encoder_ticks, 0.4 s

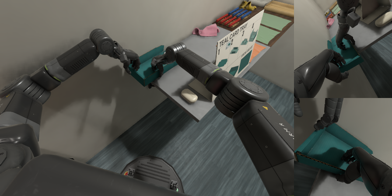R joints 78 -3 -80 42 72 -47 -1, 638 99 818, 0 1 -100, 71 71 1, 52, tips 15 11 124, 21 76 125, 4 80 125, -13 77 122, -27 79 109. L joints 61 50 -53 99 67 -67 7, 543 217 892, 0 0 -100, -83 56 0, 27, tips 15 -26 124, 21 -69 125, 4 -67 125, -13 -68 122, -27 -70 109. Torso joints 258. Base. Head 14 52. Camera 100 21 1335, 54 15 -83, 24 -97 -2
2931,2013,1136,2526,2864,1509,2042,52,15,11,124,21,76,125,4,80,125,-13,77,122,-27,79,109,2747,2615,1443,3178,2806,1290,2126,27,15,-26,124,21,-69,125,4,-67,125,-13,-68,122,-27,-70,109,258,0,0,2048,2208,2640

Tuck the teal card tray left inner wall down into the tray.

2932,2088,1120,2643,2917,1490,1978,0,19,56,111,20,52,120,4,65,122,-13,71,122,-27,74,109,2758,2621,1451,3202,2795,1267,2174,27,15,-26,124,21,-68,125,4,-67,125,-13,-68,122,-27,-70,109,259,0,0,2047,2208,2640
